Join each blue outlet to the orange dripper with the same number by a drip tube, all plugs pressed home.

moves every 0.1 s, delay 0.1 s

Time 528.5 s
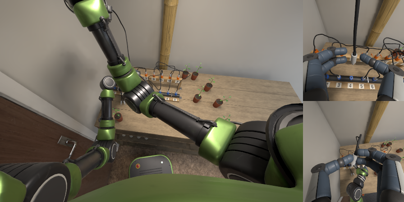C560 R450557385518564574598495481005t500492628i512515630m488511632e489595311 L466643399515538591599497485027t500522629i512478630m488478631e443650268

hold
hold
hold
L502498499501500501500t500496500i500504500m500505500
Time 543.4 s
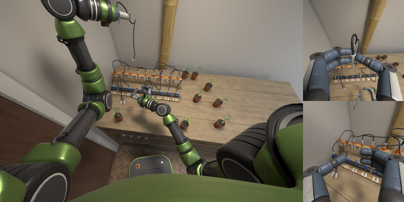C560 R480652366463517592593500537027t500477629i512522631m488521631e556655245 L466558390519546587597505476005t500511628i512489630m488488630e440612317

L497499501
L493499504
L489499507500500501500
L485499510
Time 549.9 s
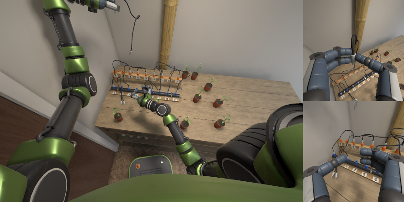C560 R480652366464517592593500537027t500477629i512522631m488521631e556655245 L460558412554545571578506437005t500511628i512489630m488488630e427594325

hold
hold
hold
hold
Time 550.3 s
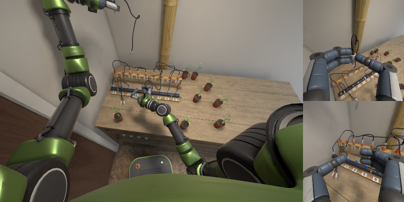C560 R480652366464517592593500537027t500477629i512522631m488521631e556655245 L460558412554545571578506437005t500511628i512489630m488488630e427594325

hold
hold
hold
hold
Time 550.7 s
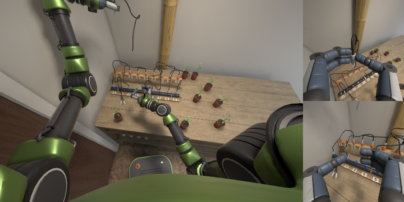C560 R480652366464517592593500537027t500477629i512522631m488521631e556655245 L460558412554545571578506437005t500511628i512489630m488488630e427594325

hold
hold
hold
hold
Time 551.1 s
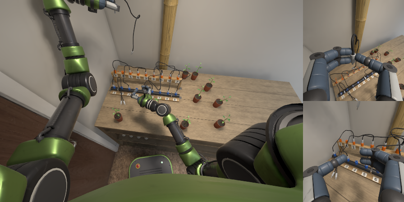C560 R480652366464517592593500537027t500477629i512522631m488521631e556655245 L460558412554545571578506437005t500511628i512489630m488488630e427594325

hold
hold
R497495503505496494500
R494490508512493487500
R491485513519489480500
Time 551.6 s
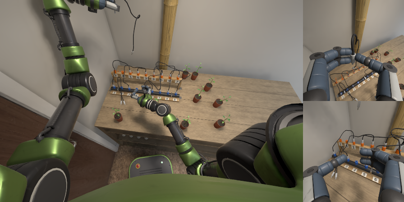C560 R480652366463517591592498538027t500477629i512522631m488521631e556655245 L460558412554545571578506437005t500511628i512489630m488488630e427594325

R490484516523487475500
R489484517525485472500
R489485517525485471500
R490487516524484470500
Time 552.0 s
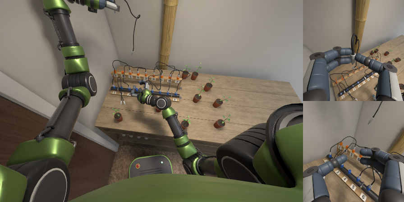C560 R476647371452505588580462546027t500477629i512522631m488521631e552655253 L460558412554545571578506438005t500511628i512489630m488488630e427594324

R491489515523484470500
R492491515523484470500
R493493515522484470500
R494495516522484469500
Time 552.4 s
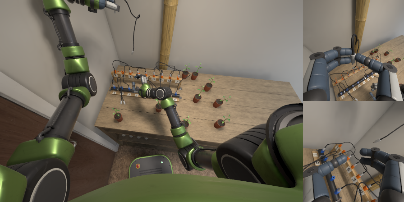C560 R472643377437501577550424542027t500477629i512522631m488521631e547654264 L460558412554545571578506438005t500511628i512489630m488488630e427594324

R495495516521484468500
R496495516520484467500
R497495517519484467500
R497495518518484467500
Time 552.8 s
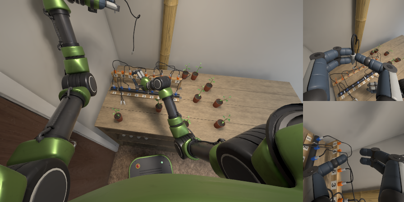C560 R470641383424509564509403525027t500477629i512522631m488521631e543651276 L460558412554545571578506438005t500511628i512489630m488488630e427594324

R497494519518485466500
R496491520517485466500
R495489521517486465500
R494487521517486465500
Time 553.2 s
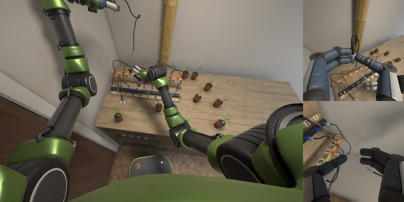C560 R468640389420529553466406500027t500477629i512522631m488521631e537646288 L460558412554545571578506438005t500511628i512489630m488488630e427594324

R493486520517486465500
R493484519516486464500
R492483518516486464500
R492483516515486464500
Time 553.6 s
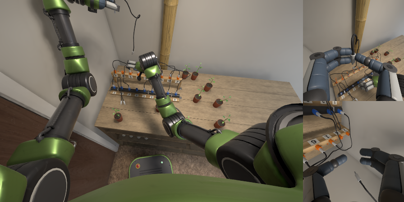C560 R466636397429552548432431474027t500477629i512522631m488521631e528638299 L460558412554545571578506438005t500511628i512489630m488488630e427594324

R492484514514486464500
R493484511513485464500
R493486509511485463500
R494488508509485463500
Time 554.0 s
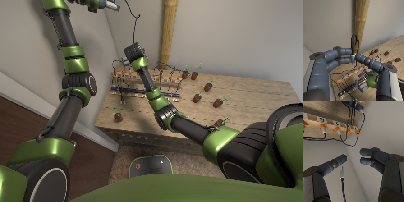C560 R464631403448571547417472451027t500477629i512522631m488521631e518630305 L460558412554545571578506438005t500511628i512489630m488488630e427594324

R496490507508484462500
R498492506507484462500
R500493504505484462500
R501494504503484463500
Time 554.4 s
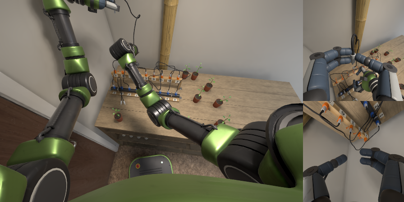C560 R462628406476585547426515435027t500477629i512522631m488521631e510624307 L460558412554545571578506438005t500511628i512489630m488488630e427594324

R503495504502484462500
R503495503501484462500
R503496503501485462500
R502494503500485462500
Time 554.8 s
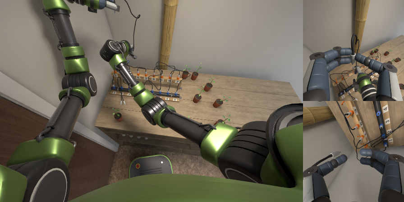C560 R463627408507588547455545423027t500477629i512522631m488521631e504619307 L460558411554545571578506438005t500511628i512489630m488488630e427594324

R502494504500485462500
R501493504499485461500
R500492504499486461500
R498492504499486461500
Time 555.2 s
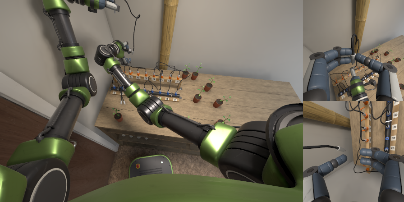C560 R464624409538577551495557418027t500477629i512522631m488521631e500616306 L460558412554545571578506438005t500511628i512489630m488488630e427594324

R496492504498486462500
R494492504498487465500
R494493504499489469500
R494495503499491475500
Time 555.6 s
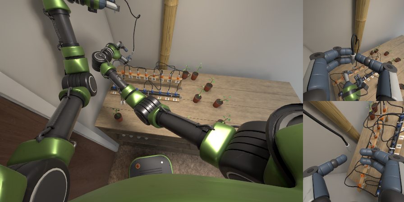C560 R463621412561555557534547419027t500477629i512522631m488521631e497614305 L460558412554545571578506438005t500511628i512489630m488488630e427594324

R495496501499493480500
R498497500500495488500
hold
hold
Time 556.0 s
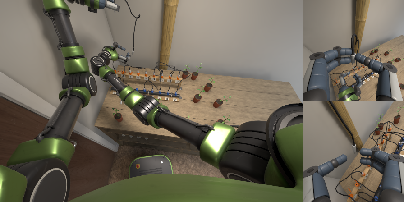C560 R461620413568539563553535422027t500477629i512522631m488521631e496613305 L460558412554545571578506438005t500511628i512489630m488488630e427594324

hold
hold
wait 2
R503499498
hold
